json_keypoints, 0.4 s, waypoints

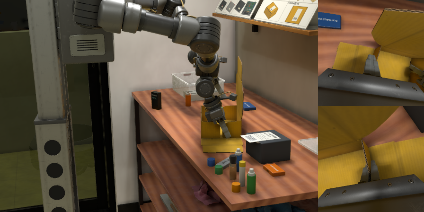R 548 -76 798, 40 -7 -91, -17 -99 0, 3. L 589 182 885, 49 -21 -85, -18 -97 14, 0. Base. Camera 148 -1831 1406, 8 96 -26, 100 -9 -3
{"right": {"points": [499.5, -67.2, 907.4, 549.9, -64.5, 797.9, 546.0, -86.8, 797.9]}, "left": {"points": [530.5, 206.9, 986.9, 587.0, 172.1, 886.4, 590.5, 191.6, 883.6]}, "base": [0.0, 0.0, 0.000]}

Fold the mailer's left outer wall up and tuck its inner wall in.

{"right": {"points": [499.7, -72.8, 896.0, 550.9, -67.7, 787.2, 547.5, -87.4, 786.5]}, "left": {"points": [544.5, 313.4, 964.3, 585.1, 254.6, 867.4, 588.5, 272.8, 859.8]}, "base": [0.1, 0.0, 0.000]}
